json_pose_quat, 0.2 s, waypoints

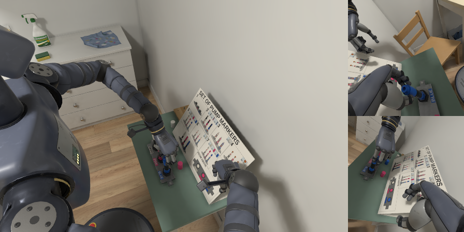R 519 -157 203, 0 0 -100, 34 94 0, 45, tips 15 16 124, 23 77 125, 6 77 125, -10 40 66, -22 40 60. L 399 54 123, 0 0 -100, -27 96 0, 21, tips 15 -28 125, 24 -64 126, 6 -64 125, -10 -40 66, -22 -39 60. Camera 243 -423 929, 26 63 -73, 91 -41 -3
{"right": {"position": [0.519, -0.157, 0.203], "rotation": [0.002, 0.172, 0.985, 0.000], "gripper": 0.045, "thumb": [0.015, 0.016, 0.124], "index": [0.023, 0.077, 0.125], "middle": [0.006, 0.077, 0.125], "ring": [-0.010, 0.040, 0.066], "little": [-0.022, 0.040, 0.060]}, "left": {"position": [0.399, 0.054, 0.123], "rotation": [0.000, 0.138, -0.990, 0.000], "gripper": 0.021, "thumb": [0.015, -0.028, 0.125], "index": [0.024, -0.064, 0.126], "middle": [0.006, -0.064, 0.125], "ring": [-0.010, -0.040, 0.066], "little": [-0.022, -0.039, 0.060]}}

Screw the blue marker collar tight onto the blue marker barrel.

{"right": {"index": [0.024, 0.076, 0.125], "ring": [-0.010, 0.040, 0.065], "little": [-0.021, 0.039, 0.059]}, "left": {"gripper": 0.006, "thumb": [0.015, -0.029, 0.124], "index": [0.024, -0.064, 0.125], "middle": [0.006, -0.059, 0.125]}}
